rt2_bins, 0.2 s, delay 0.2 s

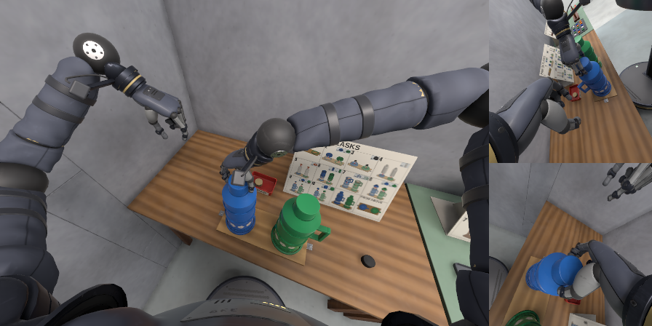R 400 42 1074, -5 -10 -99, 50 86 -11, 69, tips 15 5 124, 24 89 125, 7 89 125, -10 40 66, -22 39 60. L 479 235 1177, 0 0 -100, 3 100 0, 26, tips 15 -18 124, 15 -76 125, 7 -43 74, -10 -41 66, -21 -39 60. Base. Camera 128 5 1481, 65 5 -75, 7 -100 0

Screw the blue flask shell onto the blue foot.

0 128 128 128 129 129 129 74 128 128 128 128 128 128 128 128 128 128 128 128 128 128 128 128 128 128 128 128 128 185 128 128 128 128 128 128 128 128 128 128 128 128 128 128 128 128 128 128
